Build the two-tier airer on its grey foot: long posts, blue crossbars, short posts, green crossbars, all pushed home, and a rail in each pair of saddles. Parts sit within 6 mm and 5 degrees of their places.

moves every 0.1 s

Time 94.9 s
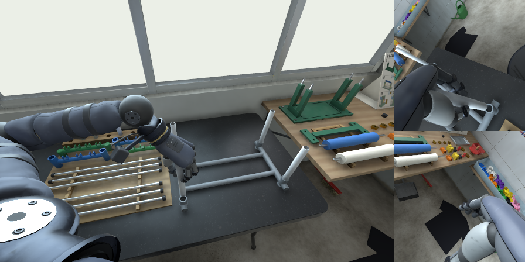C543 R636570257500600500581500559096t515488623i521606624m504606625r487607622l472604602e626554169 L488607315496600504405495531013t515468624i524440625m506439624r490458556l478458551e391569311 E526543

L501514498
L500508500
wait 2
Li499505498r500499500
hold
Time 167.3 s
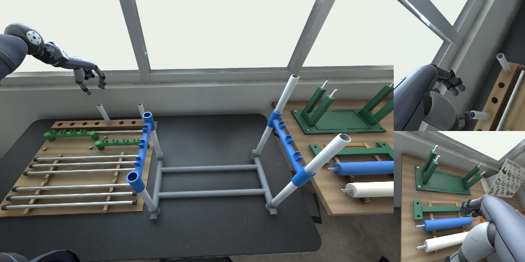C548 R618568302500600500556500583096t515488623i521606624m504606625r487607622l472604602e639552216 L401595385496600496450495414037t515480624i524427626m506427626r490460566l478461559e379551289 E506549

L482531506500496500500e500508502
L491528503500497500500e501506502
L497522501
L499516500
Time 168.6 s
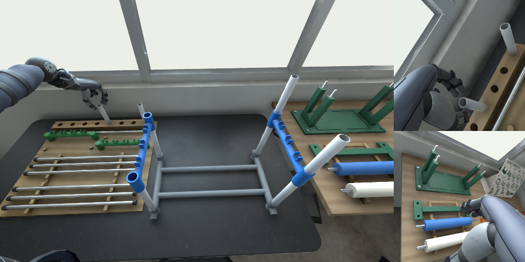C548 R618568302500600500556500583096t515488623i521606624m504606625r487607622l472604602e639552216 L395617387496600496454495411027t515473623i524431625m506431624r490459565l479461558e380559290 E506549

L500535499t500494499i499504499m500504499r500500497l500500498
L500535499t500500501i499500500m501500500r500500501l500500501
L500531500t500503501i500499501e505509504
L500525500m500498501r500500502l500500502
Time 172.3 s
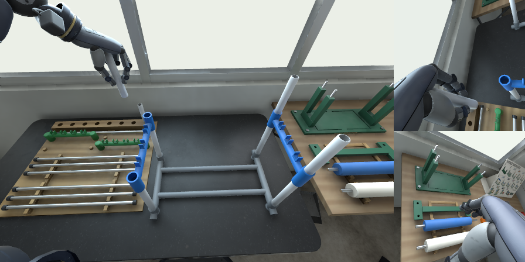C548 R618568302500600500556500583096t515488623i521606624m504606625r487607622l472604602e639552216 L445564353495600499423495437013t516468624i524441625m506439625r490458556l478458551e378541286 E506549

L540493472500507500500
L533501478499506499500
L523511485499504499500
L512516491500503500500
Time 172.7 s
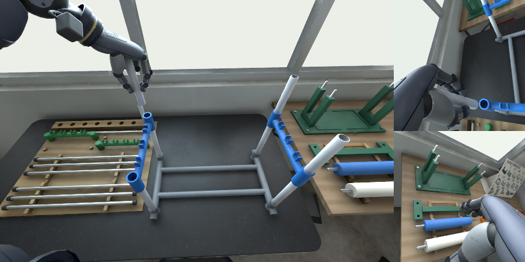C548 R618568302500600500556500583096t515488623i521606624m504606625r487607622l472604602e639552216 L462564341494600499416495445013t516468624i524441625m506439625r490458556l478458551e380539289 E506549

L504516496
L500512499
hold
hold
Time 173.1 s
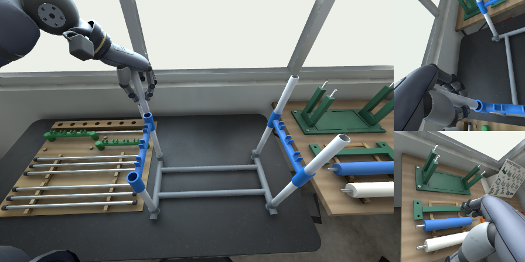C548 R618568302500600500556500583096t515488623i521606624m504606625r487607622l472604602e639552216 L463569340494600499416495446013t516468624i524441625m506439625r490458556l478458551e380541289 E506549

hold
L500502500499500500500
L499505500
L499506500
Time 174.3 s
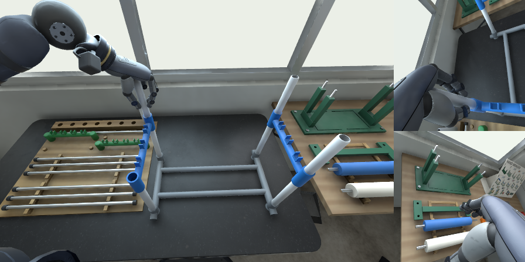C548 R618568302500600500556500583096t515488623i521606624m504606625r487607622l472604602e639552216 L463575340494600498416494447013t516468624i524441625m506439625r490458556l478458551e379543288 E506549

hold
hold
L500503500
L500506500
L500507500
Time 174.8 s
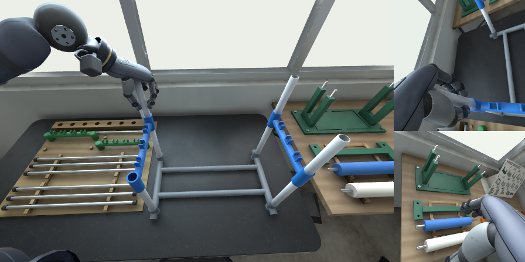C548 R618568302500600500556500583096t515488623i521606624m504606625r487607622l472604602e639552216 L463576340494600498416494447013t516468624i524441625m506439625r490458556l478458551e379544288 E506549

L500506500
L500507500
L500509500
L499511500
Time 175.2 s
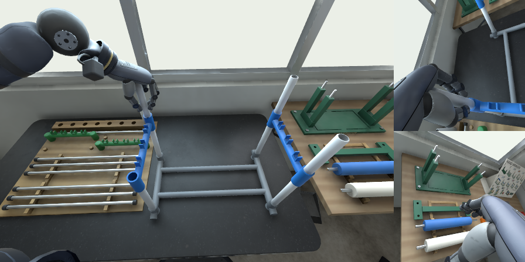C548 R618568302500600500556500583096t515488623i521606624m504606625r487607622l472604602e639552217 L463578340495600499416495446012t515468624i524441625m506440625r490458556l478458551e379545288 E506549

L499514501499500501500
L499517501
L499518500
L498520500
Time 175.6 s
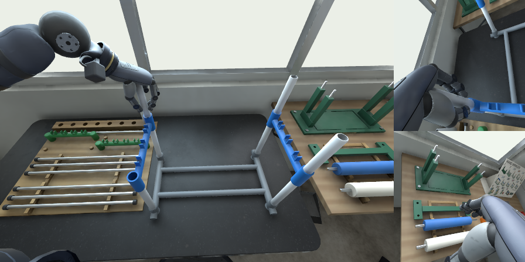C548 R618568302500600500556500583096t515488623i521606624m504606625r487607622l472604602e639552217 L463578341495600500416495446012t515469625i524442625m506441624r490458556l478458551e379545289 E506549

L498522500
hold
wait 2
L498515500t500494499m500502500
L498508500t500499500i500500501m500501500
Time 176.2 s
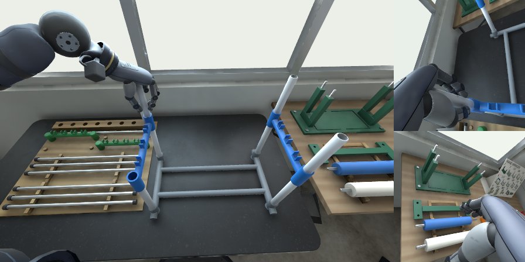C548 R618568302500600500556500583096t515488623i521606624m504606625r487607622l472604602e639552217 L463578341495600499416495446013t515469625i524442625m506441625r490458556l478458551e379545289 E506549

L498499500t500502500i500498500m500499500
L499488500t500503500i500497500m500497500
L499473500t500504499i500496499m500496499
L499460500t500507500i500490500m500492500r500501502l500501501
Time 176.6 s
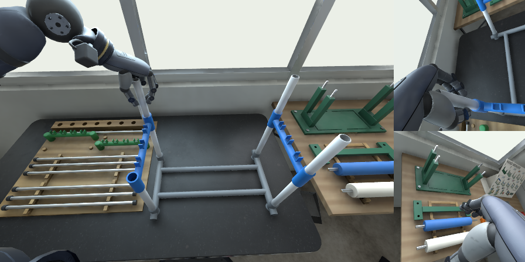C548 R618568302500600500556500583096t515488623i521606624m504606625r487607622l472604602e639552216 L463570340494600498416494446020t516473624i524438625m506437624r490458556l478458551e380543289 E506549

L498452504500498500500t500508500i500488500m500489501r500503503l501502505e508479505
L494453513500496500500m500491501r500502506l500501504
L486471530500493500500l501502504
L478494545500490500500i500498500r500500503l500501504
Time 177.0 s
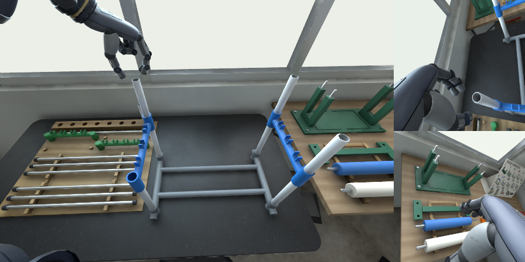C548 R618568302500600500556500583096t515488623i521606624m504606625r487607622l472604602e639552217 L460554347494600498419494441037t515480625i524428625m506427625r490460561l478460555e383536292 E506549

L475515550500489500500r500500502l501501504
L476528548501490500500r500500502
L479538542501490500500r500500502e501512504
L481544537501489500500t500499500r500500502l500500501
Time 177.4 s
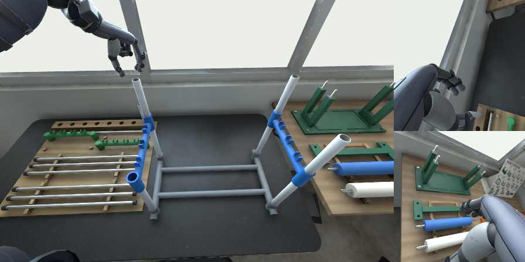C548 R618568302500600500556500583096t515488623i521606624m504606625r487607622l472604602e639552216 L449567369495600497431494428038t515480625i524427625m506427625r490460564l479461559e386540295 E506549

L483548533501489500500r500500502
L485551530501489500500
L486552527501489500500
L488550524501490500500e504515506
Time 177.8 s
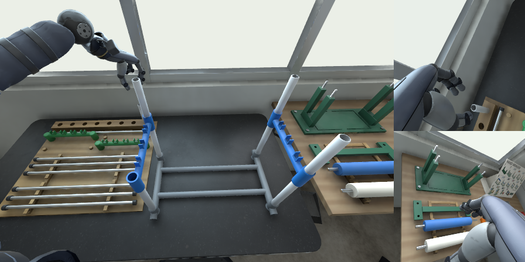C548 R618568302500600500556500583096t515488623i521606624m504606625r487607622l472604602e639552216 L442588382496600496444495418038t515479625i524427625m506427625r490460566l479461560e387547298 E506549

L490545520501491500500e504512505
L492539516501492501500
L495533510501494500500
L497528506501496500500
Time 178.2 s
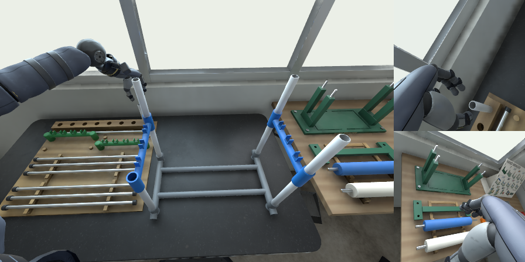C548 R618568302500600500556500583096t515488623i521606624m504606625r487607622l472604602e639552216 L439604388496600497453495412038t515479625i524427625m506427625r490460566l479461560e389553300 E506549

L498521503
L500515500500499500500
L501507499
hold
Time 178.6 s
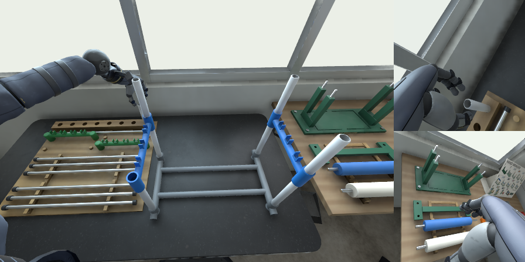C548 R618568302500600500556500583096t515488623i521606624m504606625r487607622l472604602e639552216 L439610388496600496454495411038t515479625i524427625m506427625r490460566l479461560e389556300 E506549

L500500500
hold
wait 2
L500507500t500495500i500505500m500505500
L500516500
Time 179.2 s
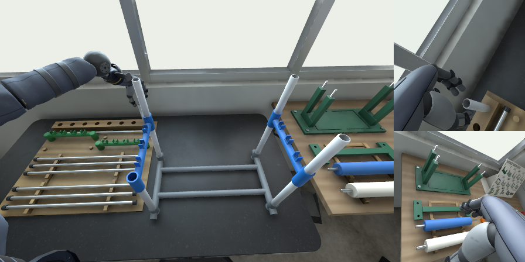C548 R618568302500600500556500583096t515488623i521606624m504606625r487607622l472604602e639552216 L439612388496600497454495411033t516477625i524429625m506429625r490460566l479461560e389556300 E506549

L500525500t500498500i500501500m500501500
L500531500t500494499i500502500m500502500r500499499l500500499
L500535500t499499500i500501500m500501500r500499500l500499500e504510503
L499535500
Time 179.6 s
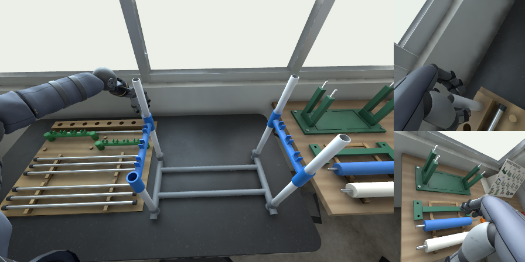C548 R618568302500600500556500583096t515488623i521606624m504606625r487607622l472604602e639552216 L439626388496600496454495411026t515473624i524432625m506432625r490459565l479461559e390561301 E506549

L500531500r500500501l500500501
L500525499t500501500
L500518500
L500512500
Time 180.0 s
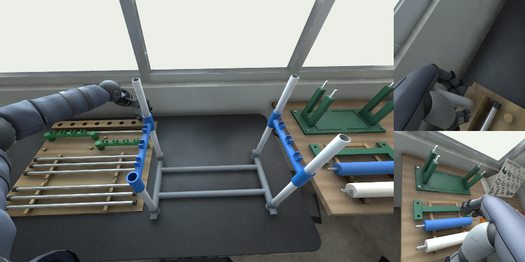C548 R618568302500600500556500583096t515488623i521606624m504606625r487607622l472604602e639552216 L439636388496600496454495411027t515474625i524432625m506432625r490460566l478461560e392565302 E506549

L500505500
hold
hold
Lt500494500i500505500m500505500
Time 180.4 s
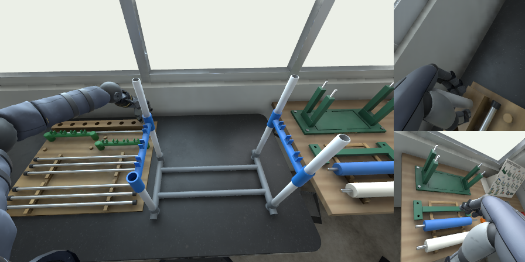C548 R618568302500600500556500583096t515488623i521606624m504606625r487607622l472604602e639552216 L439637388496600497454495411027t515474625i524432625m506432625r490460566l478461560e392566302 E506549

hold
Li500505500m500505500
L500500500t500495500i500505500m500505500
Lt500499500i500503500m500502500
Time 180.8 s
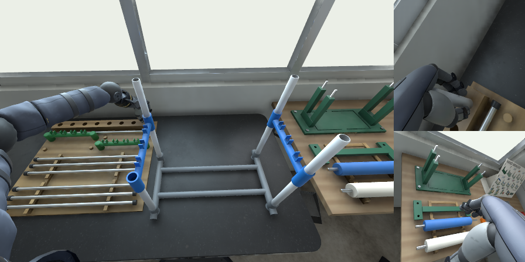C548 R618568302500600500556500583096t515488623i521606624m504606625r487607622l472604602e639552216 L439637388496600497454495411017t515469625i524438625m506438625r490460566l478461560e392566302 E506549

Lt500495498i500501499m500501499r500500499l501500499
Lt501491497i499502499m500503498r500500497l501500497
Lt501490497
L500495500i499503499m500504498r500500497l501500497
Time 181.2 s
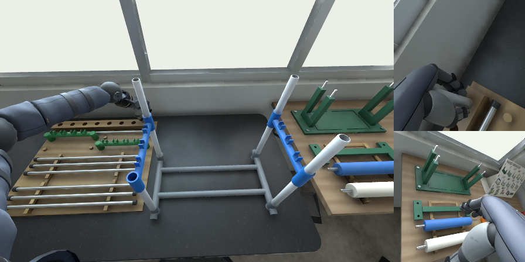C548 R618568302500600500556500583096t515488623i521606624m504606625r487607622l472604602e639552216 L439637388496600496454495411014t516468624i523439625m506438625r490460564l479461558e392566302 E506549

L500487500t500494499i500501500m500503499r500500497l501500497
L500475500
L500464500500501500500r500500497l500500498
L500455496500506500500r500500497l500499498e492481495
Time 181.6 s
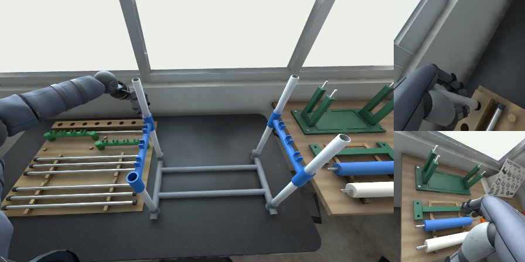C548 R618568302500600500556500583096t515488623i521606624m504606625r487607622l472604602e639552216 L439627388496600496454495412014t516467624i523439625m506438625r491460561l480461555e390562301 E506549

L499449487500514500500e488480491
L498448476500519500500e483481485
L497451466500520500500t499493498i500503499m500504499r499499499l500499499
L497456457499520500500t500492498r499499498
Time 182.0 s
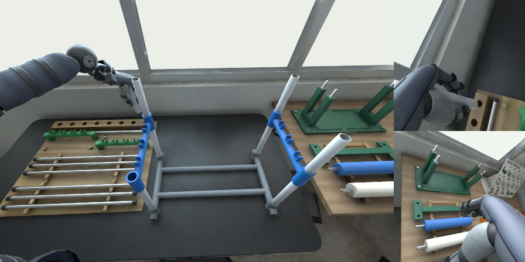C548 R618568302500600500556500583096t515488623i521606624m504606625r487607622l472604602e639552216 L438602376495600499431495428014t515467624i524440625m507438625r490459558l479459553e383554294 E506549

L496461451499521500500t500492497m499505498l500499498
L497465448499521500500t500490497i499504499m499506498r500499498
L498468446499521499500l500499499
L500469445499521499500r500498499
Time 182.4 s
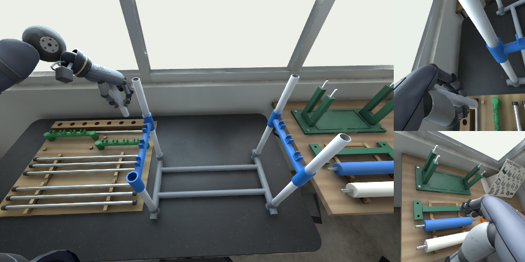C548 R618568302500600500556500583096t515488623i521606624m504606625r487607622l472604602e639552216 L437587354495600501412496453013t515467624i523440625m506438625r490458556l478458551e374551282 E506549

L503469446499520500500e487491475
L508469447499520500500e491491481
L512469447498521500500
L516469448498521500500
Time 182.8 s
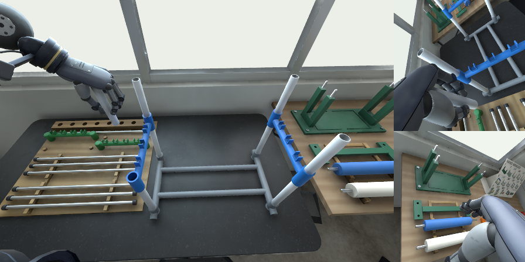C548 R618568302500600500556500583096t515488623i521606624m504606625r487607622l472604602e639552216 L440575334495600502403495478013t515467624i523440625m506439625r490457556l478458551e370548273 E506549

L520469450499521500500
L524469451499521500500
L528469452499520500500
L530473453499520500500
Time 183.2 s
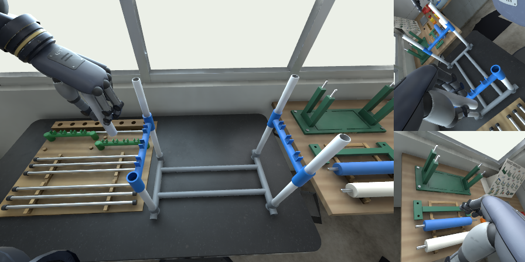C548 R618568302500600500556500583096t515488623i521606624m504606625r487607622l472604602e639552216 L452560310495600504401495513013t515467624i523440625m506439625r490457556l478458551e371545275 E506549

L531478453499520500500e511486518
L529489457498518500500e511485516
L525504463498516500500e508492513
L518517473499514499500
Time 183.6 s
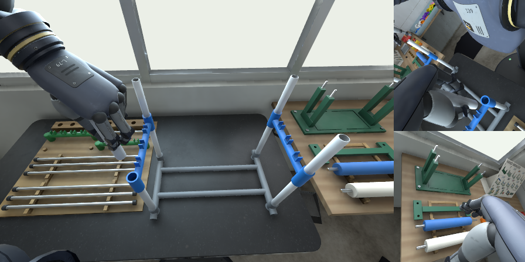C548 R618568302500600500556500583096t515488623i521606624m504606625r487607622l472604602e639552216 L463558292496600504408494538013t515467624i523440625m506439625r490457556l478458551e375540281 E506549

L509525486499511499500
L503525495499507500500
L501520499
L500512499
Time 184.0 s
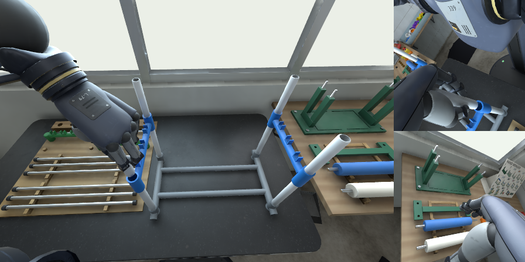C548 R618568302500600500556500583096t515488623i521606624m504606625r487607622l472604602e639552216 L465568290496600504411495546013t515467624i523440625m506439625r490457556l478458551e376543282 E506549

L500504499
hold
hold
L499503501
L498506501
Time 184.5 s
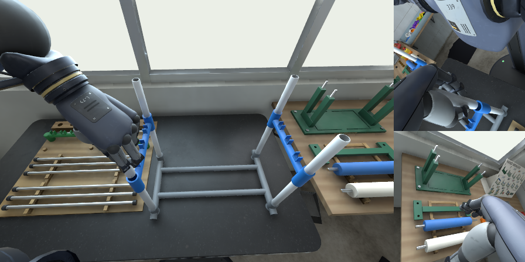C548 R618568302500600500556500583096t515488623i521606624m504606625r487607622l472604602e639552216 L465569290496600504411495546013t515467624i523440625m506439625r490457556l478458551e375544282 E506549

L499506500t499491498
L499505500
L500506500
L500507500
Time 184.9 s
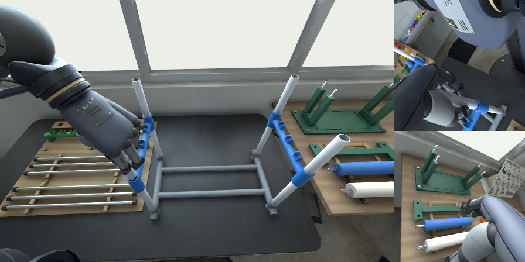C548 R618568302500600500556500583096t515488623i521606624m504606625r487607622l472604602e639552216 L464571290496600504411495546013t514467625i523441625m506438625r490457556l478458551e374545281 E506549

L500508500
L500508500
L500505499
L500502499
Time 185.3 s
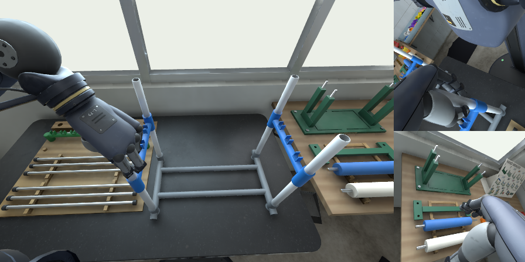C548 R618568302500600500556500583096t515488623i521606624m504606625r487607622l472604602e639552216 L464575290496600504411495546013t514467625i523441625m506438625r490457556l478458551e374546281 E506549

hold
hold
L500500500
L500503500
L500505500
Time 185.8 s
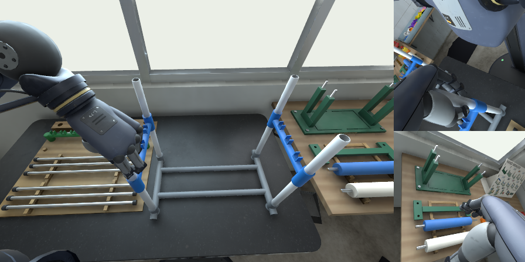C548 R618568302500600500556500583096t515488623i521606624m504606625r487607622l472604602e639552216 L465575290496600504411495546013t514467625i523441625m506438625r490457556l478458551e374547281 E506549

L500506500
L500507500
L500507500
L499509500
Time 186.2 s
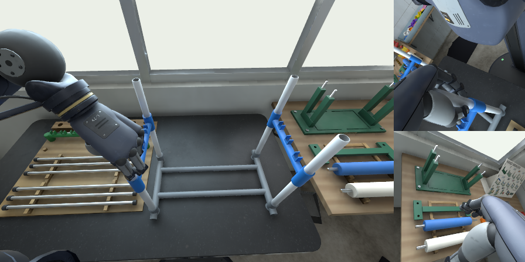C548 R618568302500600500556500583096t515488623i521606624m504606625r487607622l472604602e639552217 L465577290496600504411495546012t514467625i523441625m506439625r490457556l478458551e374548280 E506549

L499511500
L499513501t502489497
L499514501
L498515501
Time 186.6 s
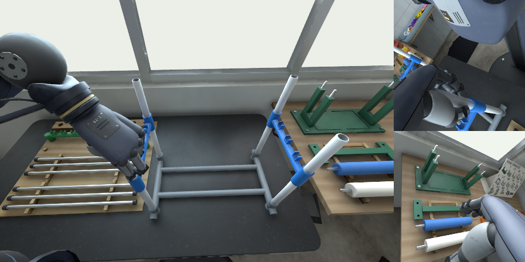C548 R618568302500600500556500583096t515488623i521606624m504606625r487607622l472604602e639552217 L465578290497600504411495545012t515468625i523442624m506440624r490457556l478458551e373548281 E506549

L498516501
hold
hold
L497509501t501491498i500501500m500502500
L497502501t500497499m500501500
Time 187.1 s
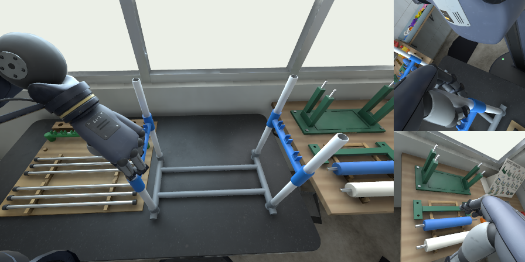C548 R618568302500600500556500583096t515488623i521606624m504606625r487607622l472604602e639552217 L465578290497600505411495545012t515468625i523442624m506440624r490457556l478458551e373548281 E506549

L498493501t500501500i500499500m500499500
L499482500t500503500i500498500m500499499
L500467499500500500500t500503500i500497500m500497499
L501457499500499500500t500504500i500495500m500496500
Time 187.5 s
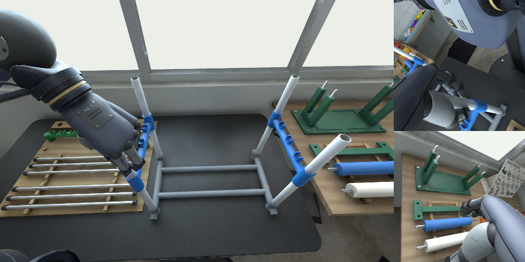C548 R618568302500600500556500583096t515488623i521606624m504606625r487607622l472604602e639552216 L464572290496600504411495546016t515471625i523440625m506438625r490457556l478458551e375545282 E506549

L500451501500495500500t500506499i500493500m500494500r500502504l501502502e507479506
L498449504500491500500t500504500i500494501m500495501r500501503l500501503e506477503
L491453513500485500500i500495501r500502507l501502506
L484462523499480500500
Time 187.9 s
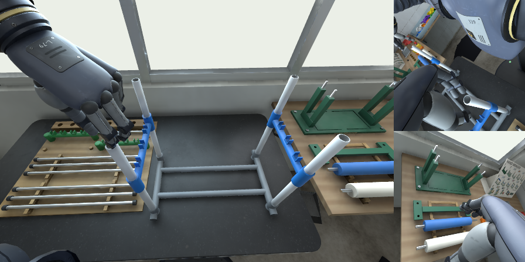C548 R618568302500600500556500583096t515488623i521606624m504606625r487607622l472604602e639552216 L463549293496600504406495533029t515476625i523432625m506432625r490459560l478460554e377537283 E506549

L477478533499478500500r500500504l500501502
L473493540500478500500r500500502l500500502
L472504542500478500500m501499500r500500502
L472511542500478499500
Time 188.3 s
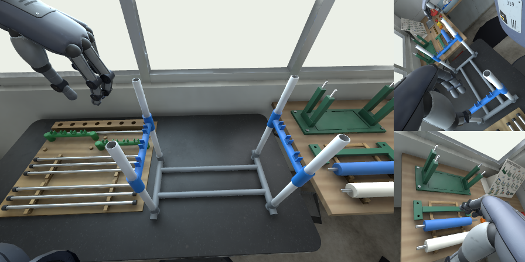C548 R618568302500600500556500583096t515488623i521606624m504606625r487607622l472604602e639552216 L452543308496600501400496500030t515476625i523431626m506431625r490459564l479461558e374539279 E506549

L473518540501479500500r500500502l500500501
L475523538501479500500
L476528536500478500500
L477531535501478500500l501500501
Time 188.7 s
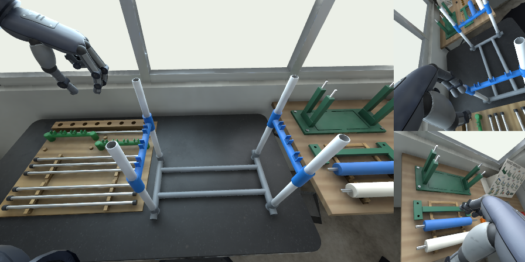C548 R618568302500600500556500583096t515488623i521606624m504606625r487607622l472604602e639552216 L442551323497600500404497472030t515476625i523431626m507431625r490459566l478461559e371544273 E506549

L478534533501479500500
L480536531501479500500
L481538529501478500500e495506487
L482539527501478499500
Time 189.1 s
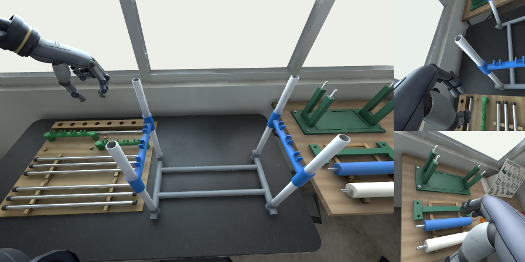C548 R618568302500600500556500583096t515488623i521606624m504606625r487607622l472604602e639552216 L432566337497600498418497442030t515476625i523431626m507431625r490459566l479461560e368548268 E506549

L483541525501478499500
L485544523501479500500
L487546521501479500500
L489547518501478500500
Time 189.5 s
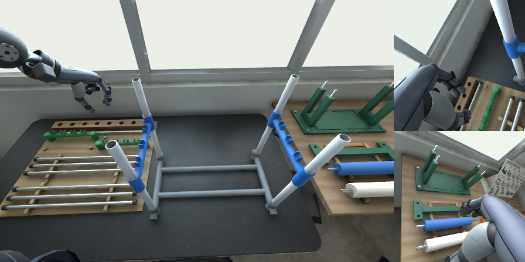C548 R618568302500600500556500583096t515488623i521606624m504606625r487607622l472604602e639552216 L424586349499600498445498416030t515476625i523431626m507431625r490459566l479461560e367551266 E506549

L491548514502478500500
L493549512502479500500
L494550509501479500500
L496548507501480500500
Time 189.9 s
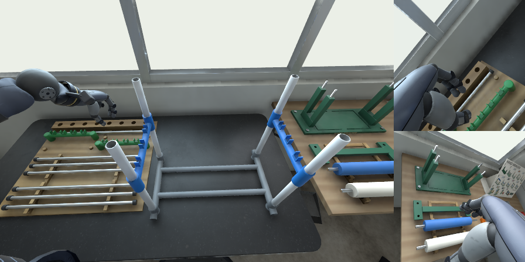C548 R618568302500600500556500583096t515488623i521606624m504606625r487607622l472604602e639552216 L420607355500600499475499403030t515476625i523431626m507431625r490459566l479461560e367554267 E506549

L498543504501482500500
L500538502501484500500e504505511
L500532501501487500500
L501525501501491500500
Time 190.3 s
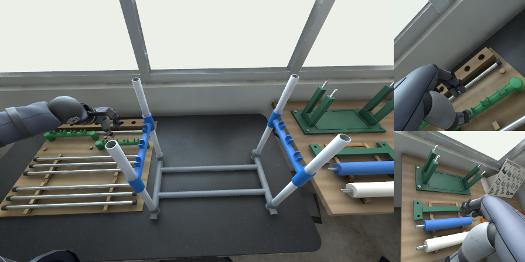C548 R618568302500600500556500583096t515488623i521606624m504606625r487607622l472604602e639552216 L419622356500600500497500400030t515476625i523431626m507431625r490459566l479461560e369557271 E506549

L500520499500495500500
L500515499500498500500
L500509500
hold
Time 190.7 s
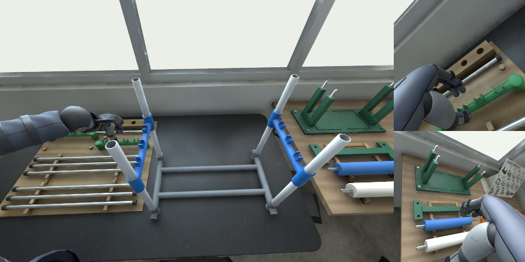C548 R618568302500600500556500583096t515488623i521606624m504606625r487607622l472604602e639552216 L419630356500600500504500400030t515476625i523431626m507431625r490459566l479461560e370559273 E506549

hold
hold
L500510499
L500521500
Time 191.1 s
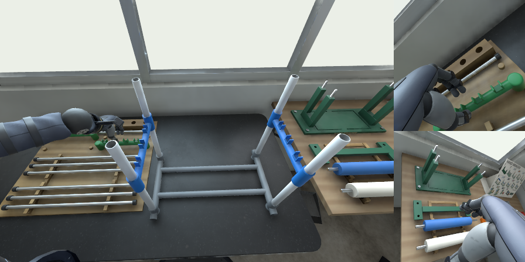C548 R618568302500600500556500583096t515488623i521606624m504606625r487607622l472604602e639552216 L419632357500600500504500400030t515476625i523431626m507431625r490459566l479461560e370560273 E506549

L500522500
L500517500
L500513500
L501511500
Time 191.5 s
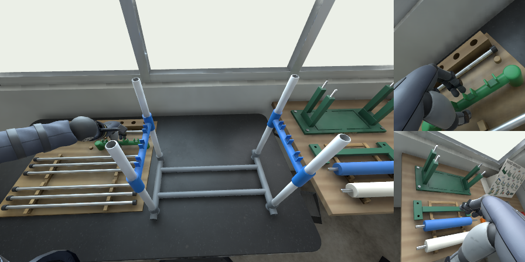C548 R618568302500600500556500583096t515488623i521606624m504606625r487607622l472604602e639552216 L419640356500600500504500400030t515476625i523431626m507431625r490459566l479461560e371562275 E506549

L500507500
L500504500
hold
L500501499
